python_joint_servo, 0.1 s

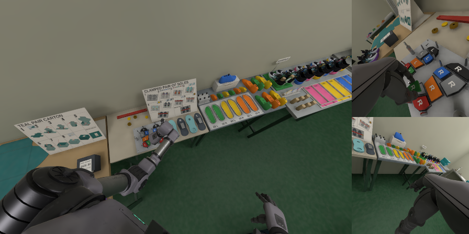R joints -51 58 134 2 -45 57, 296 -373 251, 0 0 -100, 100 0 0, 96, tips 15 -12 123, 26 105 124, 5 106 125, -16 106 122, -40 102 103. L joints 5 -7 72 -26 -103 141, 343 290 60, 6 -7 -100, 76 -65 9, 10, tips 15 -28 125, 22 -63 126, 5 -43 69, -12 -41 61, -27 -39 55. Torso joints 657. Base. Head 32 64. Camera 213 33 949, 37 23 -90, 53 -85 0
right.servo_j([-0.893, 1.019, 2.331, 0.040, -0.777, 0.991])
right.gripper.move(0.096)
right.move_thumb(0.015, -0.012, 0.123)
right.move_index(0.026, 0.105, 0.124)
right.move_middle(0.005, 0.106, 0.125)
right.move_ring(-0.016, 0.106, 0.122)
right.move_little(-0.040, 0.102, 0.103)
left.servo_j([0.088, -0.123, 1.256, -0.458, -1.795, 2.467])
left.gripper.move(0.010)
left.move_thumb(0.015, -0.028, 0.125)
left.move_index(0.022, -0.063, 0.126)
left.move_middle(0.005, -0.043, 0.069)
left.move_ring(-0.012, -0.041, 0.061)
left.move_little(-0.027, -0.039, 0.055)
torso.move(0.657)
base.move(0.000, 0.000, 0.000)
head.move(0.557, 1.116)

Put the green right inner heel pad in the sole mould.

right.servo_j([-0.891, 1.017, 2.331, 0.041, -0.778, 0.988])
left.servo_j([0.064, -0.094, 1.264, -0.371, -1.724, 2.475])
left.gripper.move(0.000)
left.move_thumb(0.016, -0.034, 0.124)
left.move_index(0.022, -0.057, 0.124)
left.move_ring(-0.011, -0.041, 0.060)
